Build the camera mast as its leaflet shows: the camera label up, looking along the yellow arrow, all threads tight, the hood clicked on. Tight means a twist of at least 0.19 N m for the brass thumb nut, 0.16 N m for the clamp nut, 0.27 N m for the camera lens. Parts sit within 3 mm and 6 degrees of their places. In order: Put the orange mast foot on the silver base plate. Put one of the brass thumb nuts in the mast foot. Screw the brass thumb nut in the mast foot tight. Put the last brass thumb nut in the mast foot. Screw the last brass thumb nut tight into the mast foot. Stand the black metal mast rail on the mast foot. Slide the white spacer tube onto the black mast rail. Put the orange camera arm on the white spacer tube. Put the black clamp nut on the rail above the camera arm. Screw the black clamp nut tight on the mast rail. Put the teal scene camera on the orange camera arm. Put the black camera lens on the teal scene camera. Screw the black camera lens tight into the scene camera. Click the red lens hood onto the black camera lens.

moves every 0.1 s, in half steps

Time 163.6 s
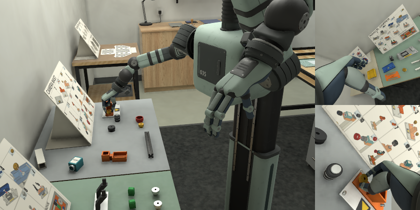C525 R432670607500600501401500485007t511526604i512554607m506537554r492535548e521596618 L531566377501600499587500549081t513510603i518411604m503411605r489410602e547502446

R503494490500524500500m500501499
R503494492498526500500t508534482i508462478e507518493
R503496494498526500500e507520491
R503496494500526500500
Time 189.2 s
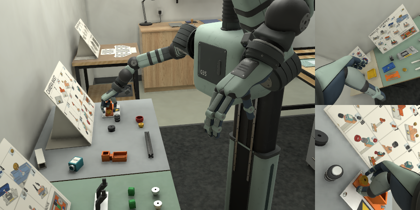C525 R432669606499600500402499482023t512515604i512564605m506536562r492534555e520596618 L531566376501600500587500549081t513510603i518411604m503411605r489410602e547502446

R502496500502492500500t501509499i501491499m500500499r500500499
R502498498502466500500t500501500i500498500m499500500r499500500
R502498498500442500500t501507499i501493499r499500500
R502498500500454500500t500498500i500503500m500500501r500500501
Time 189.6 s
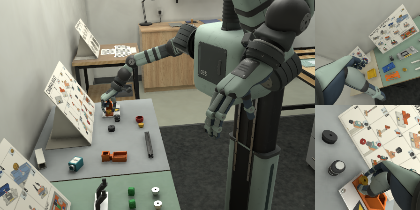C525 R432669606500600500409500459016t513519604i513559605m505536562r491534555e516591619 L531566376501600500587500549081t513510603i518411604m503411605r489410602e547502446

R502498500500480500500
Rt499497501
R504498500500498500500
hold
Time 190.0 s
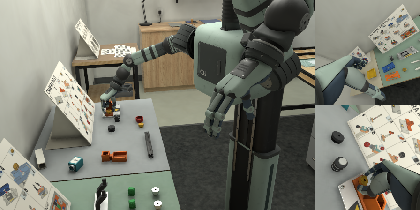C525 R432669606500600500413500450019t513518604i513561605m506536563r492534556e513590619 L531566376501600500587500549081t513510603i518411604m503411605r489410602e547502446

R502498500
hold
hold
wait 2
Rt500505500i499498500
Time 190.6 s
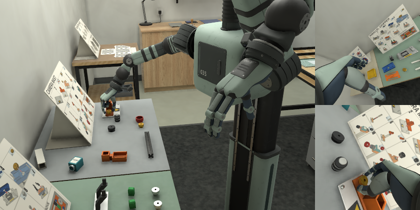C525 R432669606500600500413500450019t512517605i513561605m506536563r492534556e513590619 L531566376501600500587500549081t513510603i518411604m503411605r489410602e547502446

Rt500507500i499496500
hold
Rt500506500i500496500
Rt500500499i500496500
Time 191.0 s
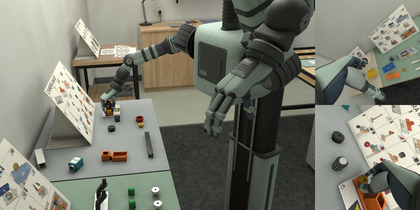C525 R432669606500600500413500450012t512522605i512557605m506536563r492534556e513590619 L531566376501600500587500549081t513510603i518411604m503411605r489410602e547502446

Ri500496500
Rt500504499i500498500
Rt501511498i501494499m500500498r500500498
Rt502517496i502490497m500500497
Rt501518495i502487496r500500497
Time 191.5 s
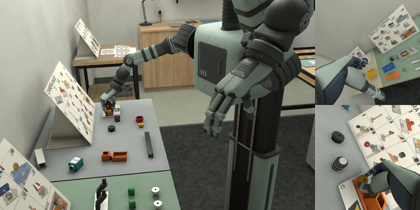C525 R432669606500600500413500450010t513523605i513556605m506536561r492534554e513590619 L531566376501600500587500549081t513510603i518411604m503411605r489410602e547502446

Rm500500497
Ri502487496m500500497r500500498
Rr500500498
Rm500500497r500500498
hold
